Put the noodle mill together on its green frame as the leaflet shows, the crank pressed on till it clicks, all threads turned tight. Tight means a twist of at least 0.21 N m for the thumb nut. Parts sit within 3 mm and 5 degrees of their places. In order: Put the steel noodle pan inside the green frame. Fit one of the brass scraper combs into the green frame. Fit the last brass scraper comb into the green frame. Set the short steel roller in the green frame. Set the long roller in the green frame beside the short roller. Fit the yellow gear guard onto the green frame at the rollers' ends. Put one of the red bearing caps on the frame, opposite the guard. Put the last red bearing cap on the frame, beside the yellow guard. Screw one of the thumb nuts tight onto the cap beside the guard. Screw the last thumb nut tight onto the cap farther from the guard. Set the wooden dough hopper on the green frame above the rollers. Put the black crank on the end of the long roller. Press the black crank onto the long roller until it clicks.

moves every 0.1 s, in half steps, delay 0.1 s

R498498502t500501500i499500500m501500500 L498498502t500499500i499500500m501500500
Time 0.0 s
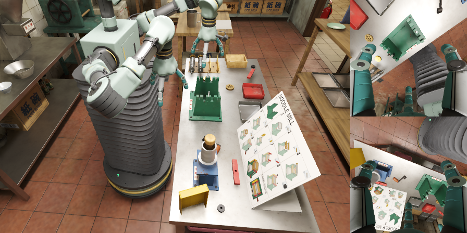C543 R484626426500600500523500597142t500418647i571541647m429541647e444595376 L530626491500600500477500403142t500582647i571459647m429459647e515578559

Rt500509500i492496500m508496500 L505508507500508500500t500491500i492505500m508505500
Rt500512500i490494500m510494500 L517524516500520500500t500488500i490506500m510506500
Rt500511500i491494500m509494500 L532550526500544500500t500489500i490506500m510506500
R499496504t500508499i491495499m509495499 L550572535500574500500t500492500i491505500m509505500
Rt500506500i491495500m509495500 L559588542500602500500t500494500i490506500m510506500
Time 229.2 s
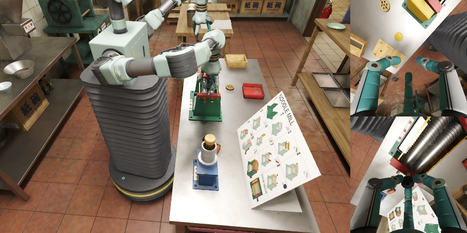C543 R535658475500600500600500509023t500479645i516508645m483509645e499590414 L528633562500600500455500411040t500528646i524486647m476486647e500590624

R498514500
R498514500500500500500
R498514500
R498514498
R498514498
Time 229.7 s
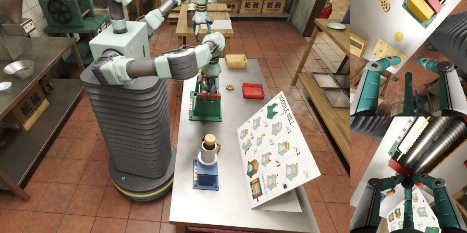C543 R535661475500600500600500508023t500479645i516508645m483509645e499592415 L528633562500600500455500411040t500528646i524486647m476486647e500590624

R498514498
R498512498i487489492m514487491
R496514499
R496512499
hold
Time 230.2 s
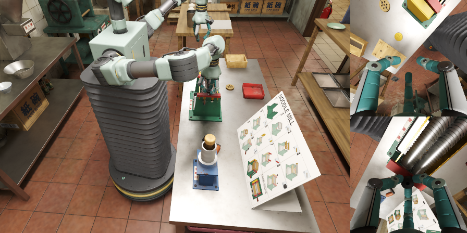C543 R535664475500600500600500508023t500479645i516508645m483508645e500594415 L528633562500600500455500411040t500528646i524486647m476486647e500590624

hold
hold
hold
R496502499500546500500t500520490i482487489m519485487
R494504499500594500500t500521489i481486488m520485486
R494504499500634502500
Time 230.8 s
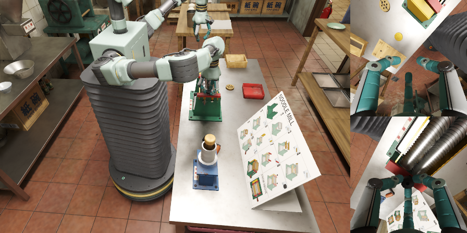C543 R535665475500600500600500505023t500479645i516508645m483508645e500594415 L528633562500600500455500411040t500528646i524486647m476486647e500590624

R494500499500650502500
R494498499500656500500
R494498501500658500500e506528497
R494498501500658500500
R494498501500658500500
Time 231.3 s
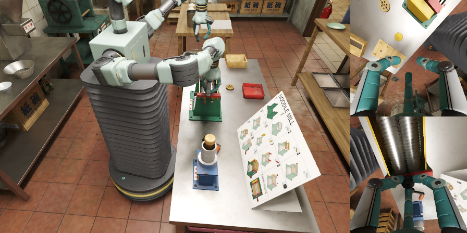C543 R535666475500600500563500422022t500480645i516509645m484509645e501598414 L528633561500600500455500411040t500528646i524486647m476486647e500590624

R494498501500658500500
R496498501500658500500
R496498503500656500500e506538497
R496498503500656500500
R496498503500658500500
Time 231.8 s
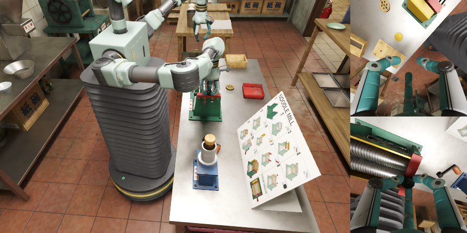C543 R535666475500600500464500407022t500480645i516509645m484510645e501603413 L528633562500600500455500411040t500528646i524486647m476486647e500590624

R498498500500658500500
R498498500500658498500
R498498500500658498500
R498498500500658498500i480486487m519483486
R498498500500658500500e505542503
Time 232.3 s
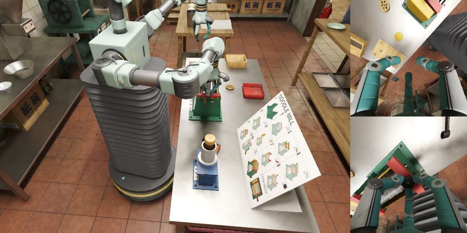C543 R534666475500600499401500484022t500480645i517508645m484509645e502609413 L528633562500600500455500411040t500528646i524486647m476486647e500590624

R498498500500658500500
R500498500500658500500
R498498498500656500500
R498498498500656498500e503546510
R498498498500656498500
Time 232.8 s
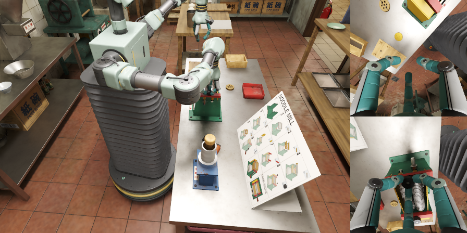C543 R534666475499600500430500571022t500480645i516508645m484509645e503617413 L528633562500600500455500411040t500528646i524486647m476486647e500591624

R498498498500658500500e503534510
R497498496500658500500
R497498496500650500500t500515493i485489491m515488490e501516504
R495498497500610500500t500505498i495496497m505495497
R495498497500564500500t500499500i501500500m499500500
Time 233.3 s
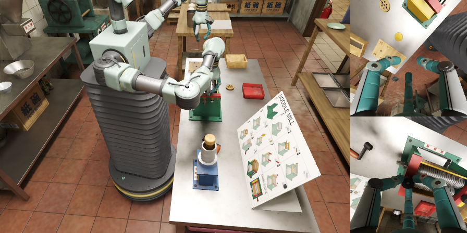C543 R535666475500600500536500593022t500480645i516509645m484509645e503624414 L528633562500600500455500411040t500528646i524486647m476486647e500590624

Rt500498500i502501500m498501500
Rt500497500i502501500m498501500
hold
Rt500499500
Rt500501500m500499500
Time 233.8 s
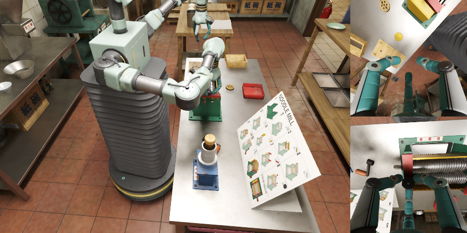C543 R534666475499600500560500580029t500476645i519510646m481512646e503624414 L528633562500600500455500411040t500528646i524486647m476486647e500590624

hold
Rm500498499
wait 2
R498496498500454500500
R498496498500406500500
R498496498500366500500
R498496498500350500500
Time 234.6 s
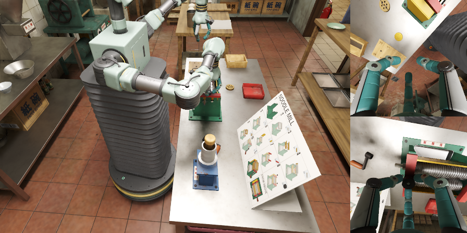C543 R535666475499600500546501589029t500477645i519510646m480511645e503623414 L528633562500600500455500411040t500528646i524486647m476486647e500590624

R498498500502344500500t500499500i502501500m499501501
R498498500502344500500
R496498499502342500500
R496496499500342500500t500499501i502501501m499501501
R496496499500342500500t500498501i501501501m499502501
